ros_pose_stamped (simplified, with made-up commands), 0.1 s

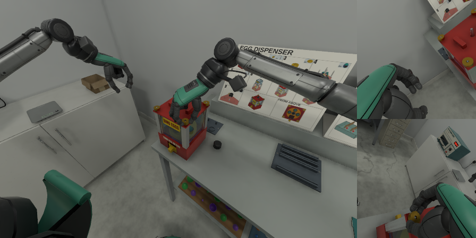R 429 163 1025, 2 5 -100, -56 83 3, 17, tips 18 31 124, 23 62 125, 6 65 125, -10 40 63, -21 39 56. L 459 440 1086, 0 -1 -100, -97 25 0, 31, tips 15 -24 125, 24 -70 125, 6 -70 125, -10 -41 66, -22 -39 59. Base. Head 25 34. Camera 134 39 1308, 68 35 -65, 42 -91 -5
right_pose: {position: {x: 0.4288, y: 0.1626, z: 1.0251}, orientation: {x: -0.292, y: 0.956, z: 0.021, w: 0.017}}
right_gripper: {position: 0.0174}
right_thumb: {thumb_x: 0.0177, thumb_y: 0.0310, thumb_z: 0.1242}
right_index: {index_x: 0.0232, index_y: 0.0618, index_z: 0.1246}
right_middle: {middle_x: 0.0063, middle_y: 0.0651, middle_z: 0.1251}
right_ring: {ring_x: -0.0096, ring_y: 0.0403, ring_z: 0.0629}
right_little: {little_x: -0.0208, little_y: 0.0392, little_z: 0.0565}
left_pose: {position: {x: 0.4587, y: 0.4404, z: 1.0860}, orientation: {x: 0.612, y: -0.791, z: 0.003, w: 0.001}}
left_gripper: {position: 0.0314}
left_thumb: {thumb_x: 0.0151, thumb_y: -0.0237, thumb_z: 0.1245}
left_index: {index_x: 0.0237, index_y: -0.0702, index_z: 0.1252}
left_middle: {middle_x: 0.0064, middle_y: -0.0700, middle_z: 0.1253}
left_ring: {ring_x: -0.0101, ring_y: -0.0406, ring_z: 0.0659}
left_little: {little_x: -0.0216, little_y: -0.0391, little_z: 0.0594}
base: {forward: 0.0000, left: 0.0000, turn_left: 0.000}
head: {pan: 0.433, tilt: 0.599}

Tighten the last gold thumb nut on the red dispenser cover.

right_pose: {position: {x: 0.4291, y: 0.1627, z: 1.0247}, orientation: {x: -0.064, y: 0.998, z: 0.025, w: 0.015}}
right_gripper: {position: 0.0028}
right_thumb: {thumb_x: 0.0155, thumb_y: 0.0443, thumb_z: 0.1200}
right_index: {index_x: 0.0224, index_y: 0.0592, index_z: 0.1237}
right_middle: {middle_x: 0.0061, middle_y: 0.0588, middle_z: 0.1226}
right_ring: {ring_x: -0.0097, ring_y: 0.0406, ring_z: 0.0608}
right_little: {little_x: -0.0208, little_y: 0.0392, little_z: 0.0545}
left_pose: {position: {x: 0.4583, y: 0.4391, z: 1.0869}, orientation: {x: 0.612, y: -0.791, z: 0.003, w: 0.000}}
left_gripper: {position: 0.0312}
left_thumb: {thumb_x: 0.0150, thumb_y: -0.0236, thumb_z: 0.1245}
left_index: {index_x: 0.0236, index_y: -0.0705, index_z: 0.1251}
left_ring: {ring_x: -0.0101, ring_y: -0.0406, ring_z: 0.0658}
left_little: {little_x: -0.0211, little_y: -0.0392, little_z: 0.0591}
base: {forward: 0.0000, left: 0.0000, turn_left: 0.001}
head: {pan: 0.431, tilt: 0.599}
